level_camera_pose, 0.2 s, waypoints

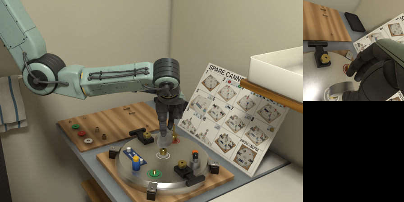R 59 533 975, -1 100 0, 25 0 97, 31, tips 19 30 149, 31 80 150, 8 81 150, -13 50 71. Base. Camera 696, 1 41 91, 100 -3 0
R515633494499600500525500597031t500500500i500500500m500500500r500500500 B500500500

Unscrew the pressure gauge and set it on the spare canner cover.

R515633493500600499558501582033i499502500m500501500r500499506
